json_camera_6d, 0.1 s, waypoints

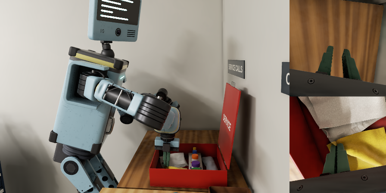R 103 315 1064, -1 98 18, 98 5 -18, 2. L 228 156 1538, 55 81 20, 78 -41 -48, 20. Base. Camera 1285, -6 -99 -16
{"right": {"position": [0.103, 0.315, 1.064], "rotation": [0.181, -0.178, 0.967, 0.983, 0.045, -0.176], "gripper": 0.002}, "left": {"position": [0.228, 0.156, 1.538], "rotation": [0.311, -0.414, 0.855, 0.778, -0.406, -0.479], "gripper": 0.020}, "base": [0.000, 0.000, 0.000]}

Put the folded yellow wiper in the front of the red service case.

{"right": {"position": [0.098, 0.316, 1.064], "rotation": [0.182, -0.175, 0.968, 0.983, 0.026, -0.181], "gripper": 0.000}, "left": {"position": [0.228, 0.156, 1.538], "rotation": [0.299, -0.413, 0.860, 0.783, -0.408, -0.469], "gripper": 0.020}, "base": [0.000, 0.000, 0.000]}
